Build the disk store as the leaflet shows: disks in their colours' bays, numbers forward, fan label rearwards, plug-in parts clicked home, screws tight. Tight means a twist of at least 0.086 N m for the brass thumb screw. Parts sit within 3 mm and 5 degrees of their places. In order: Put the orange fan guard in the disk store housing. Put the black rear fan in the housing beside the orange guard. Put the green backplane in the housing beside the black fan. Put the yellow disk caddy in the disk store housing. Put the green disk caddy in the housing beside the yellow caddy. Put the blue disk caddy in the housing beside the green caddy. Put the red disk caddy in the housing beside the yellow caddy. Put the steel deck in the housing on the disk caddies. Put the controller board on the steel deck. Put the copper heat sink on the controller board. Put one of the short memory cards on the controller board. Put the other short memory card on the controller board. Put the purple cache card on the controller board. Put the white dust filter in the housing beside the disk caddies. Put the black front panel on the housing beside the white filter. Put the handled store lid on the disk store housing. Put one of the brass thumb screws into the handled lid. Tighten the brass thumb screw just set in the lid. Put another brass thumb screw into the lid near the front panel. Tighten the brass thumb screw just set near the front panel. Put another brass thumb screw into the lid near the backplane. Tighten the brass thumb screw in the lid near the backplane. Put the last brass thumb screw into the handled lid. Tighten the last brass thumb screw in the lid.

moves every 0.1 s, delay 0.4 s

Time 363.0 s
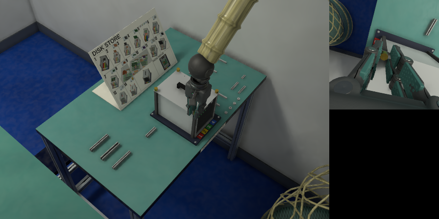C551 R529751454500600500420500560019e594600494

R501500499500514500500e499496493
R500499500500532500500
R500499500500547500500
R500499500500554500500
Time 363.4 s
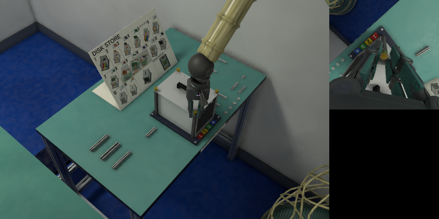C551 R529751454500600500400500508018e595606505

R500499500500555500500e497481458
R500499500500554500500
R500499500500554500500
R500499500501554499500
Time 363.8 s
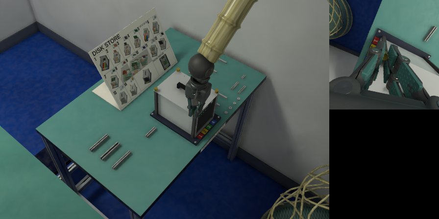C551 R529751454500600500418500557010e594601497

R500499500501553499500e497490458
R500499500501553500500
R500499500500554500500
R500499500500554500500
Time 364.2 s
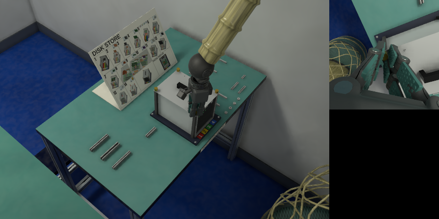C551 R529751454500600499487501599010e593594480

R500499499501553500500
R500499499501553500500
R500499499500553500500e498500463
R500499500500553500500
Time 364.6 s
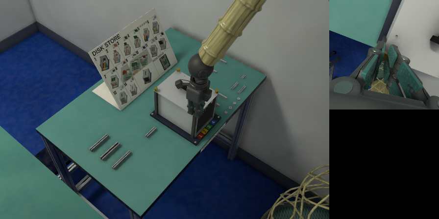C551 R529751454500600499555500584010e592591463

R500499500500553500500
R500498499500554500500
R500498499500551500500e498506461
R500498499501537500500
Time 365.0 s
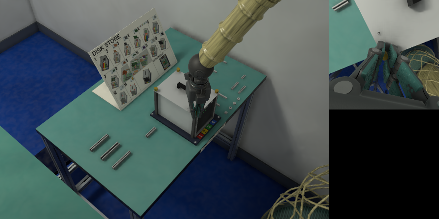C551 R529751454500600500598500517010e590590446

R500498499501521500500
R500498499500509500500
hold
hold
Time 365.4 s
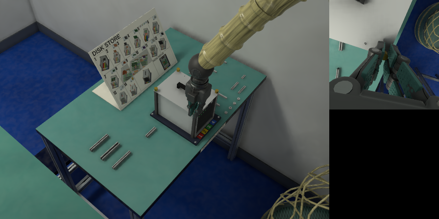C551 R529751454500600499577500436010e589592429

R500498499500492500509
R500498499500482500500
R500499500501467500500
R501501501501453500500e502494536
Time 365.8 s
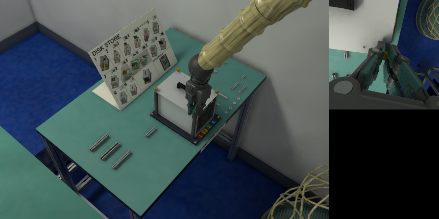C551 R529751454500600500567500426010e589593424

R500501501500447500500
R500500500500446500500
R500499499500446500500
R500499499500446499500
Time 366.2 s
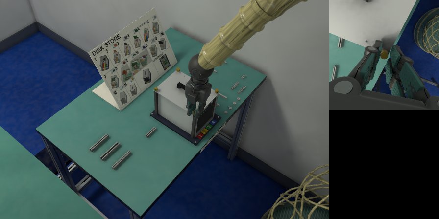C551 R529751454500600501589500455019e589592429

R500500500501447500500
R500500501500447500500e503502539
R501500499500447500500
R501500500500447500500e503506541
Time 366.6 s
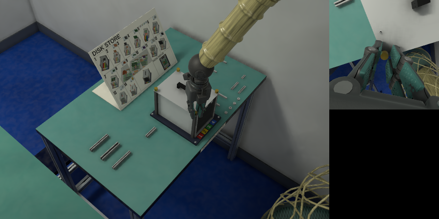C551 R529751454500600500594500535019e591590447

R500500500501446500500
R499500500501446500500
R500500499500447500500e503512544
R501500500500447500500
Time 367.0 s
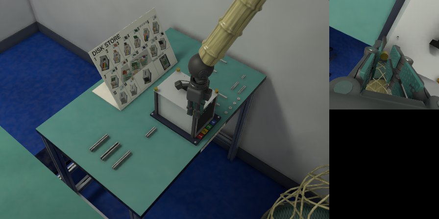C551 R529751454500600500539500592019e592590463

R500500501500447500500
R500500499500447500500
R500500499500447500500e503521542
R500500500501449500500
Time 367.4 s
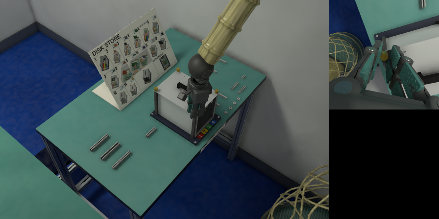C551 R529751453500600500459500591019e593595481

R500500500501463500500
R500499499500480500481e502510516
R501499498500498500500
R501500499500514500500
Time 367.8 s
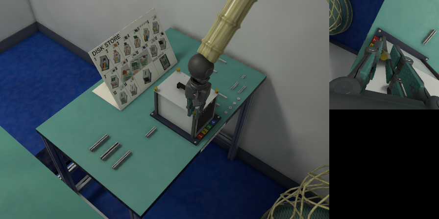C551 R529751454500600500406500534019e594602499

R500500500500532500500
R500500500500547500500
R500500500500554500500
R500500500500554500500e497482461
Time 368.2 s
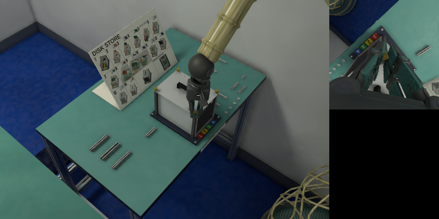C551 R529751454500600500400500510010e595607506

R500499500500554500500
R500499500500554500500
R500499500500554500500
R500499500500553500500
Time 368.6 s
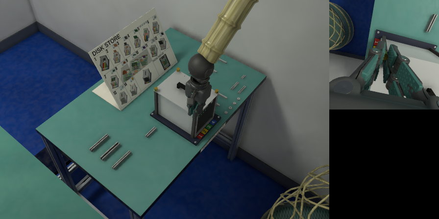C551 R529751454500600500432500573009e594599493

R500499500500553500500e497491459
R500499500501551500500
R500499500501539500500
R500500499500496500500
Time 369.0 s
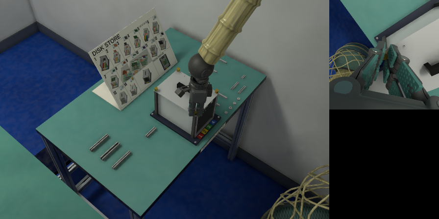C551 R529751454500600499497501600009e593593476

hold
hold
hold
hold
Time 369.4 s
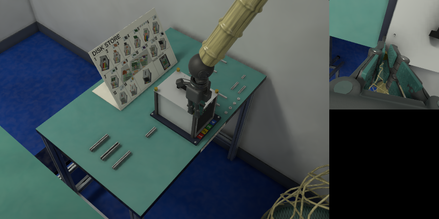C551 R529751454500600500562500578009e591590460

R500500500500500500500
hold
hold
hold
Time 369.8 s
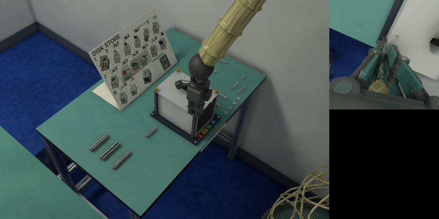C551 R529751454500600500551500586009e592590463

R500500500500500500515
hold
hold
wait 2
R500495499500499500500
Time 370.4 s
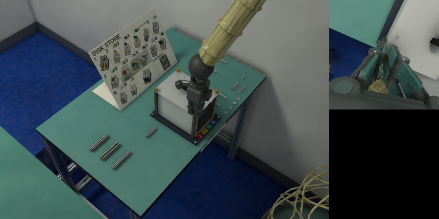C551 R529751454500600499551501586014e592590463

R500487499500499500536
R502477498
R505469497
R507464495
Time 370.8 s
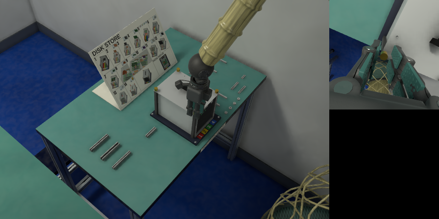C551 R529751454500600499551500586024e592590463

R509461493
R509462492
R509465492
R507472494
